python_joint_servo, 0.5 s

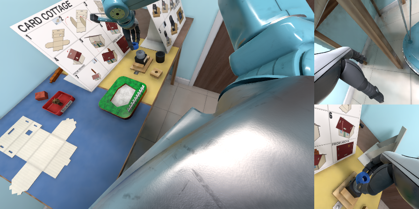R joints 124 41 -120 98 69 -86 113, 598 -309 906, 1 0 -100, 56 -83 0, 33, tips 15 21 124, 22 69 125, 4 69 126. L joints -38 56 -35 95 -96 -25 133, 108 347 508, 0 0 -100, -94 34 0, 96, tips 15 12 123, 21 -106 124, 4 -106 125. Torso joints 202. Base. Camera 160 -44 1236, 34 -32 -88, -69 -72 0
right.servo_j([2.167, 0.715, -2.091, 1.703, 1.199, -1.497, 1.975])
right.gripper.move(0.033)
right.move_thumb(0.015, 0.021, 0.124)
right.move_index(0.022, 0.069, 0.125)
right.move_middle(0.004, 0.069, 0.126)
left.servo_j([-0.660, 0.978, -0.606, 1.661, -1.682, -0.434, 2.328])
left.gripper.move(0.096)
left.move_thumb(0.015, 0.012, 0.123)
left.move_index(0.021, -0.106, 0.124)
left.move_middle(0.004, -0.106, 0.125)
torso.move(0.202)
base.move(0.000, 0.000, 0.000)

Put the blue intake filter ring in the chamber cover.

right.servo_j([2.157, 0.821, -2.115, 1.802, 1.113, -1.425, 1.907])
right.gripper.move(0.018)
right.move_thumb(0.016, 0.032, 0.122)
right.move_index(0.021, 0.062, 0.124)
right.move_middle(0.004, 0.065, 0.124)
left.servo_j([-0.661, 0.978, -0.605, 1.661, -1.681, -0.434, 2.327])
